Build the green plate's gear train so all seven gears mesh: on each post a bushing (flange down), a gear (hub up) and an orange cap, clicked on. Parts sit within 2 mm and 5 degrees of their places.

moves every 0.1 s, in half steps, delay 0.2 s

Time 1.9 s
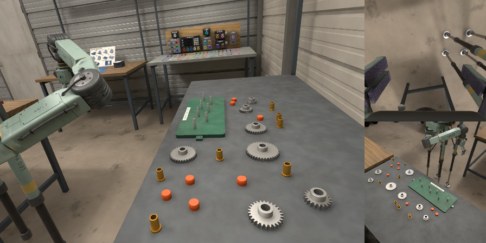C524 R377565476500600500462500408120e427537409

hold
B502502501
B506506504
B512513507
B519519511
B524525514
B529530518
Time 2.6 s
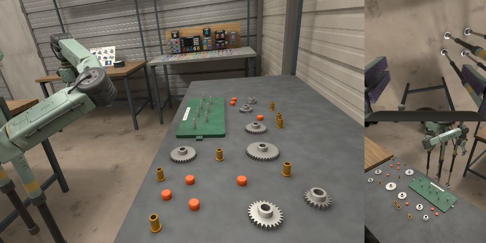C524 R382564481500600500463500407120e433537414

B533534520
B536537521
B539541523
B540542524
B540542525
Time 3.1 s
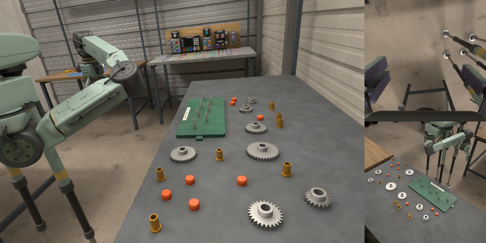C524 R399564498500600500471500404120e455537435

B539541524
B538540523
B536537522
B532534520
B528529517
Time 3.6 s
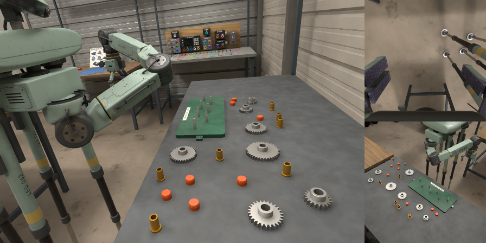C524 R417565519500600500479500402120e478537462

B523524514
B518518510
B512512507
hold
hold
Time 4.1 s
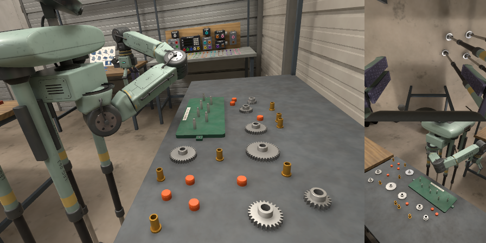C524 R426565532500600500484500401120e490537477

hold
hold
hold
hold
R514500487500500500460e513486475
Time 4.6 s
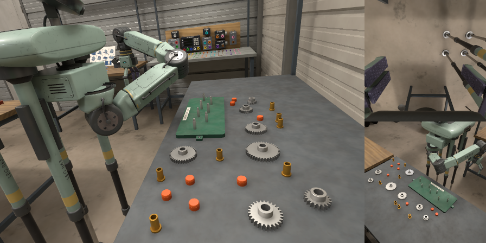C524 R426565532500600500484500401120e490537478

R532502474500502500460e526478451
R554504455500502500460e541474422
R571506439500500500460e549480402
R580506429500502500460
R582506424500502500460e546504390
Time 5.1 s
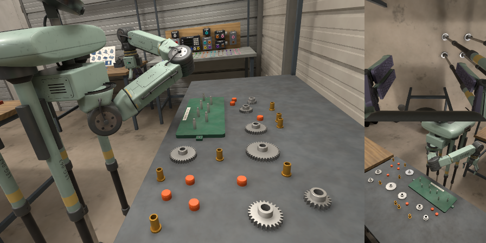C524 R437565523500600500483500401097e498532462

R578508422498502499460e535498383
R577506420498502499460e529506384
R576506416498502499465e517500374
R574506415e507500373
R571506412498502499500e496498368
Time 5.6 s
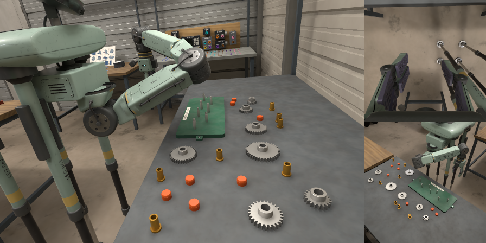C524 R458567501500600501481501402051e507533430

R568506409e489508372
R562506407498502499500e475504370
R558506404498502499500e459498368
R556504399498504499500e446498368
R549504400e436500376
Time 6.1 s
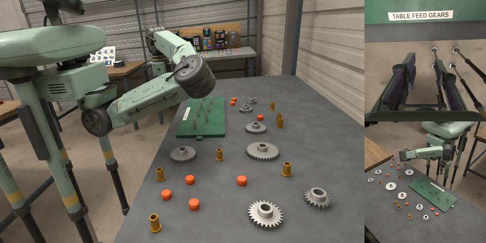C524 R476569476500600501480501402035e502535393

R546506399498502499500e424498381
R540506395498502499500e415504389
R536504394500504500500e406506398
R533504393e399502411
R525504391498502499500e384490419
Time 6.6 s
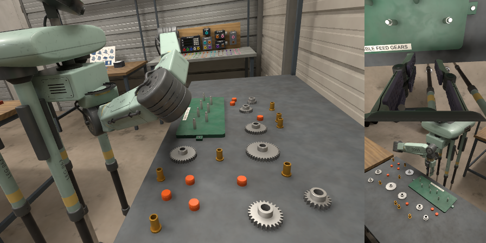C524 R488571447500600501477501403035e480536361

R519504389498502499500e379492430
R513504387498504499500e378498440
R509504388e382500454
R505504389498502499500e383502465
R500504390498502499500e386500476
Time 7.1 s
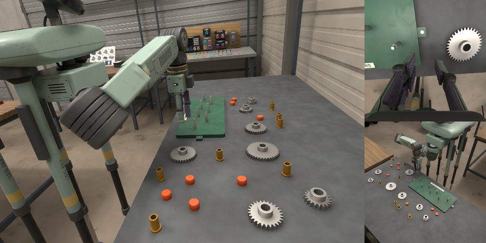C524 R492572417500600501475501403035e447536342

R494504388498504499500e384496486
R490502389e394500493
R485502385e400500501
R481504391499502502500e409500505
R477504391e413496513
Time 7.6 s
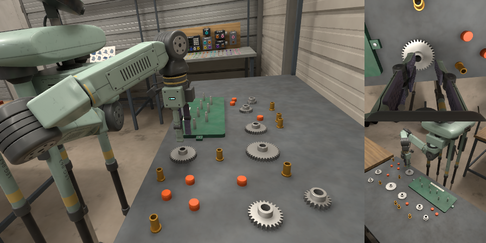C524 R490573387500600501473501404035e417537339

R472502392498502499500e420496517
R469500391e432510512
R466502393498502499500e437506515
R463504396e442494521
R461502395498502501500e452502515
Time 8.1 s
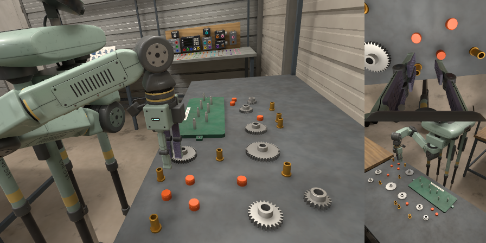C524 R482574357500600501471501404035e396538343

R460508399e462520508
R461518410e470528504
R471524434e477526502
R483524464e487518501
R494516484
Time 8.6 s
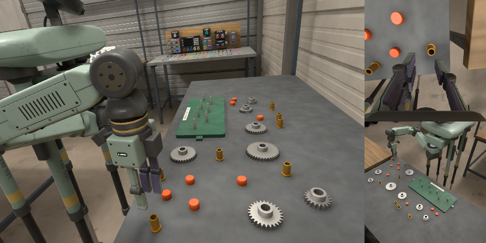C524 R471577332500600501470501405035e386543345

hold
R502500501
hold
R504502501
R518512503
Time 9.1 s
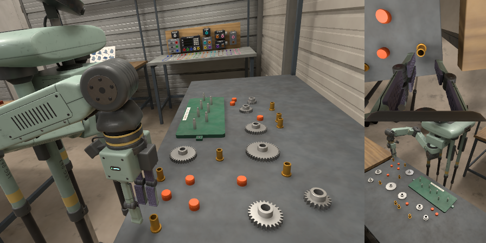C524 R470579330500600500470500405035e385544345

R530524504
R522540504
R508546502
R500532500
hold
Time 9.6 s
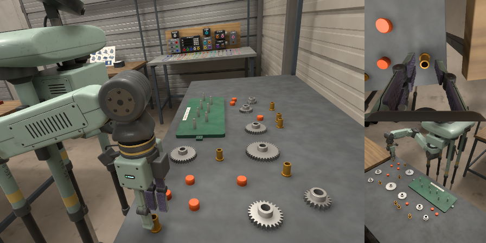C524 R475587331499600500470500405035e388547343

hold
R500500500500500500473
R500500500
hold
hold
hold
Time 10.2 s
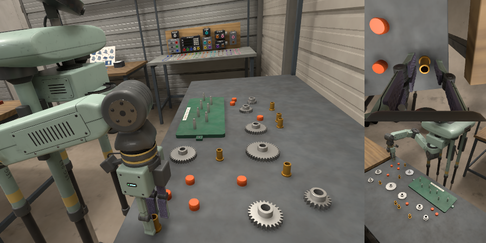C524 R475588331500600500470500405027e388548343

hold
hold
hold
hold
hold
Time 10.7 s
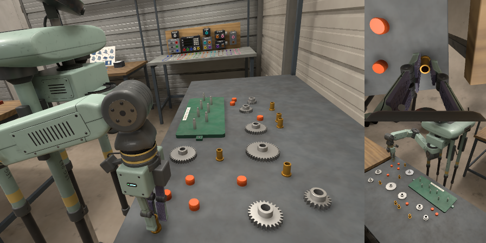C524 R475588331500600500470500405016e388548343

R500482500
R499460502
R502432509
R505412518
R510408538e516444511
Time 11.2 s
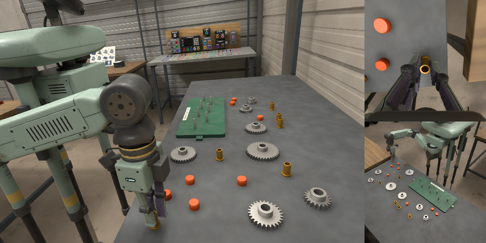C524 R475582331500600500470500405016e389544343

R513418562e518444511
R520448585e518456509
R524482598e519470505
R526498607e524472505
R526500607e533486495
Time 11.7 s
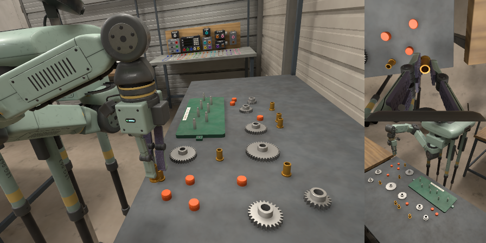C524 R479563347500600499470499405016e394531346

R526500607e544492490
R527502610e556496487
R527502610e569498484
R526502607e577498486
R527502610e593504487
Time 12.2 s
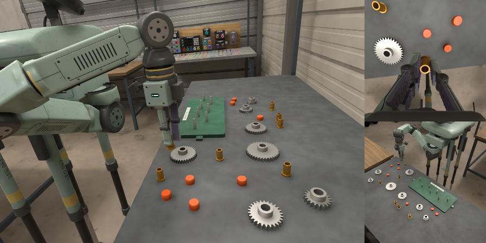C524 R486563376499600499470499405016e408528344

R527502610e604506492
R526500607e603498502
R525500609
R526500607e596472529
R526500605e603486532
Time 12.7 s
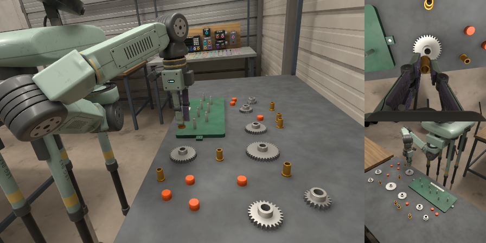C524 R493563405499600499470499405016e434525345

R527502603e614500537
R524502598e613508541
R518500576e590514536
R513500549e555508526
R506500523e521502512
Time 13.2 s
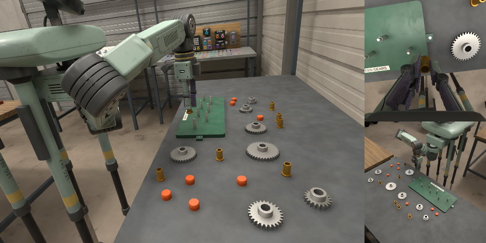C524 R499563433499600499470499405016e463524355

hold
R500500500501500498500
hold
R500502500
R502518501
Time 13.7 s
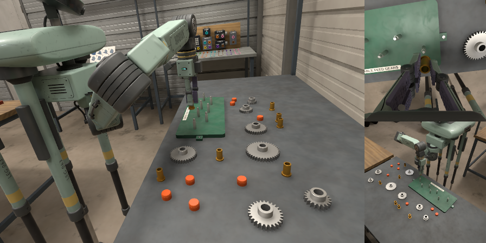C524 R501563437500600500470500405016e465524357

R506536502
R507542504
R505540504
R502524501
hold
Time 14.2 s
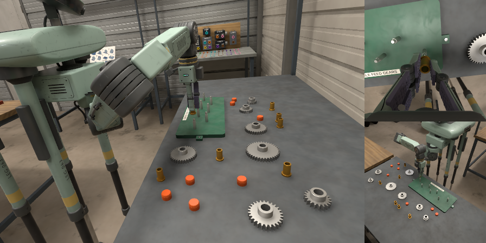C524 R502571438500600500470500405016e467527356

hold
hold
R502508501
R502516501
R502518501
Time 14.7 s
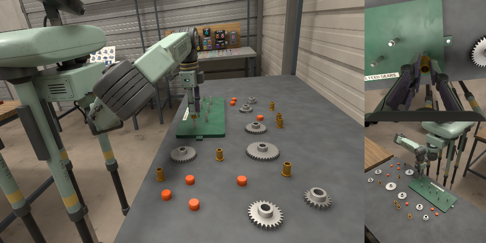C524 R502573438500600500470500405016e467528356

R502514501500498500500
R500508500500486500500
R498504499500470500500
R498506499500464500500
R498508499500466500500
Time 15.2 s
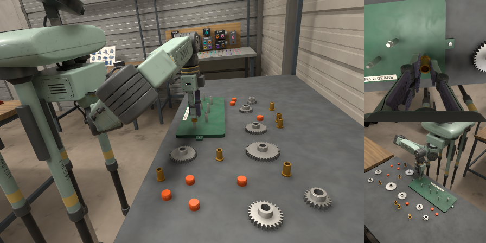C524 R502576438500600500480500402016e469531355

R499504502500478500500
hold
R500500500
hold
R500502500
R500512500
R501522498e499504498
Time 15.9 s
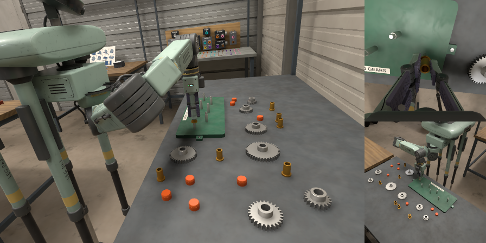C524 R502577438500600500497500400016e471534355

R501528498e497506495
R500530500
R500522500500498500500
R500512500
R500506500500500500500
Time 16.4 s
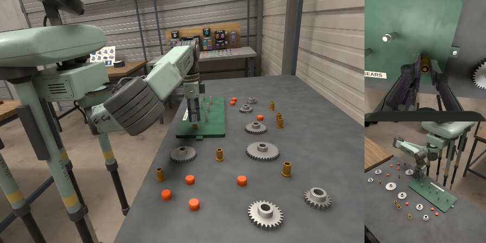C524 R502584438500600500497500400016e471537354

R500502500
hold
hold
R500502500500500500510
hold
hold
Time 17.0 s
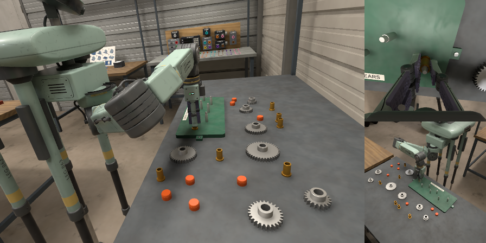C524 R502585438500600500497500400016e471537354

hold
R500490500500500500508
R500472500
R494456486
R483450458
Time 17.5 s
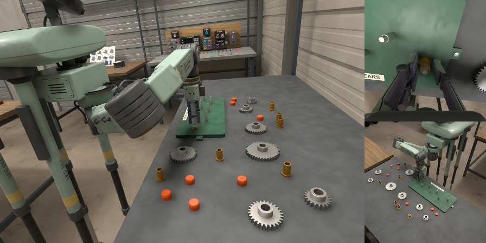C524 R502584438500600500497500400032e471536354

R470460429
R462482408e401510447
R457496396e372504445
R455500396e361500456
R455500394e353498468
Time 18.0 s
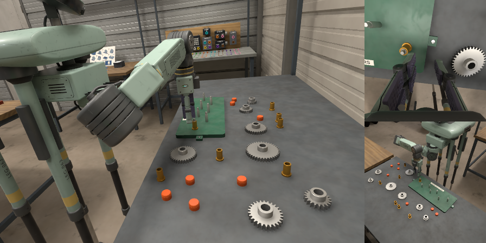C524 R495574421501600500497500400034e450537343

R455500394e355502482
R457500396e362502496
R457502394e364500509
R457506396e379508515
R458512401e395512520
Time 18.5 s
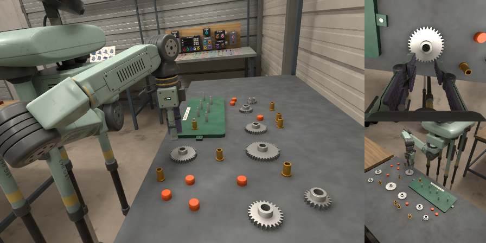C524 R483574393501600501497501400034e410538339

R465520417e415510521
R478526446e448512514
R489522472
R497510489
hold
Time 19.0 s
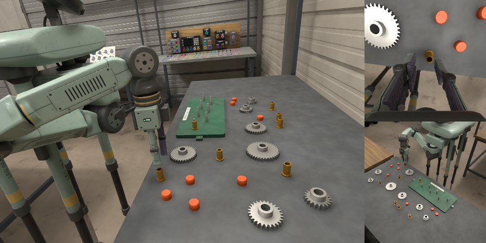C524 R474579372500600501497501400034e391543343

hold
hold
R499514502
R499530502
R500536500
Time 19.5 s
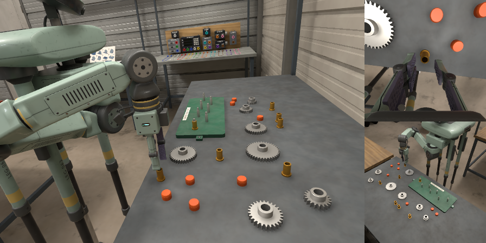C524 R474580371500600500497500400034e391543343

R502536501500500500474
R502524501
R500512500
hold
hold
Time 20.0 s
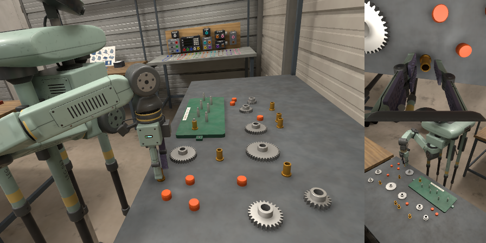C524 R474588372500600500497500400026e391547342

R500500500
hold
hold
R500484500
R501462502e505472505
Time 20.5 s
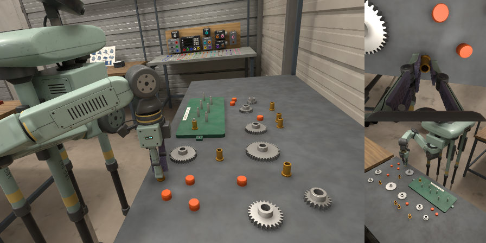C524 R474588372500600500497500400016e391548342

R506436514
R514424531
R527434558
R537458583e567434505
R541480597e577438505
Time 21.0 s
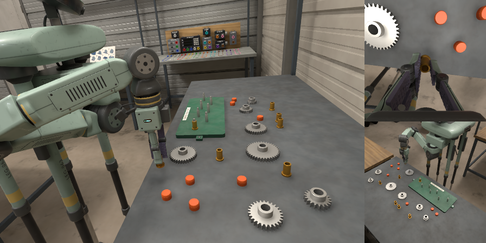C524 R476574376500600500497500400016e397536343

R540494599e597468496
R540500601e617494490
R541502603e623492500
R539502603e623488512
R539500605e629490522
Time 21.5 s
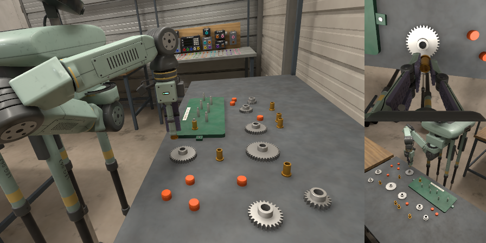C524 R487570402500600499497499400016e425527343

R535500602e629498530
R535502604e630504539
R534502605e627504551
R531500602e622510562
R531500604e609504571
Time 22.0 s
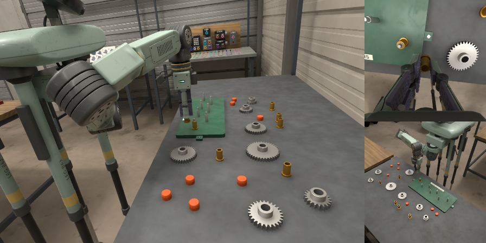C524 R497570430499600500497500400016e460525353

R531502604e604510580
R529502602e587502581
R525504594e575506580
R518508569e560520561
R511516543e538524534
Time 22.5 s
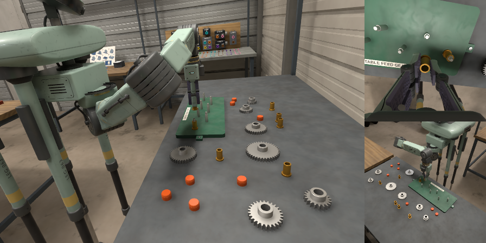C524 R505571458499600499497499400016e487526374

R507518519
R503518505
R501518498
R501516498500502500500
R500510500500516500500
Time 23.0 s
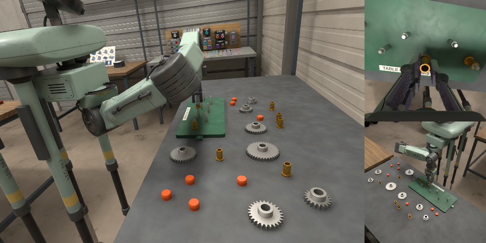C524 R507575466500600500497500400016e492530379

R498504499500530500500
R498506499500536500500
R498506499500536500500e498498499
R498502499500522500500
hold
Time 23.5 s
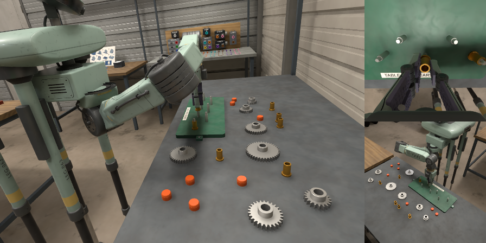C524 R507577466500600500476500403016e491529378

hold
hold
R500500500
R500506500
R500518500
R500526500
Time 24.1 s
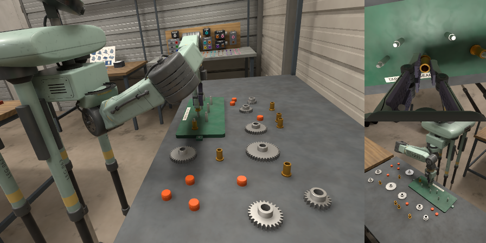C524 R507577466500600500469500405016e491529378

R500530500
R500528500
R500518500
R500508500
hold
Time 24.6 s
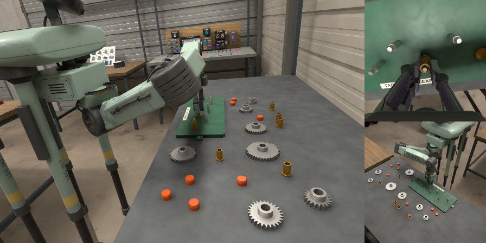C524 R507584466500600500470500405016e492532378

hold
R500502500500500500510
hold
hold
hold
R500490500500500500508
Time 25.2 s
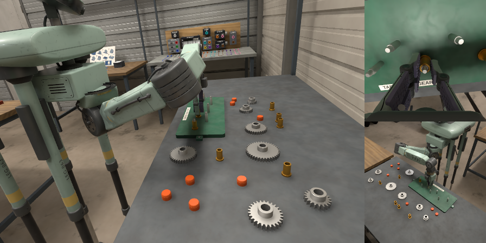C524 R507585466500600500470500405025e492532377

R500474500
R502460486
R505452462
R510460434
R513480412
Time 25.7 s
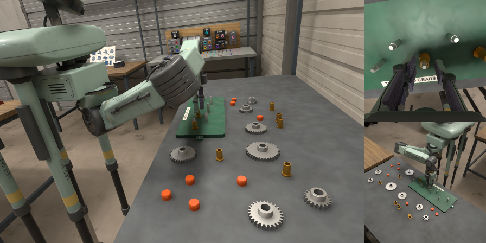C524 R507579464500600500470500405034e489530375

R515494396
R516498394
R516500392e438526434
R515502396e423500443
R514502392e420500446
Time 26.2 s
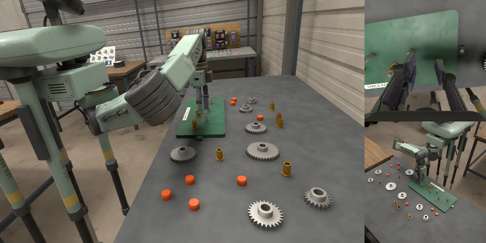C524 R511574439500600501470501405034e475537356

R514500394e423496457
R516500394e421492463
R516500392e432504468
R515504396e438502476
R516514401e441496481
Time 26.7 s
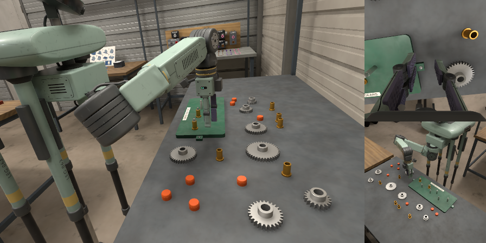C524 R514574410500600501470501405034e454537344

R512520420e456502485
R506524450
R503522474
R502510492
hold
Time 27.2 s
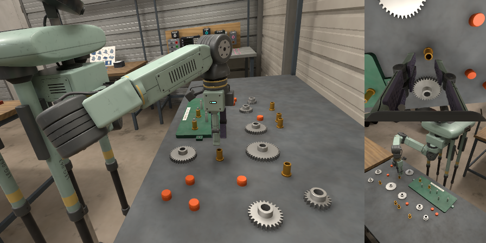C524 R517579389500600501470500405034e444539341

hold
hold
R500514500
R500528500
R500536500
